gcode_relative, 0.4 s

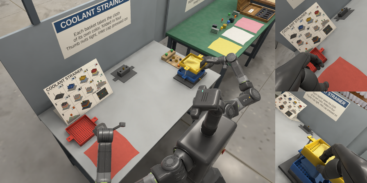R 357 -624 145, 35 18 -92, 88 27 39, 0, tips 17 42 123, 21 56 125, 9 52 124, -13 47 120, -28 51 109. L 440 285 163, -2 -9 -100, -97 25 0, 42, tips 15 -18 124, 24 -75 125, 6 -76 125, -10 -41 66, -21 -39 60. Base. Camera -79 569 1188, 46 -48 -75, -72 -69 0

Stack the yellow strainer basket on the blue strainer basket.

T1 G91 G1 X0.1 Y-0.4 Z-7.8
T1 M100 (middle) -0.1 -3.5 -2.0
T1 M100 (ring) -0.4 2.7 2.2
T2 G91 G1 X0.0 Y0.0 Z0.0 A0.0 B0.0 C0.0 S42.3
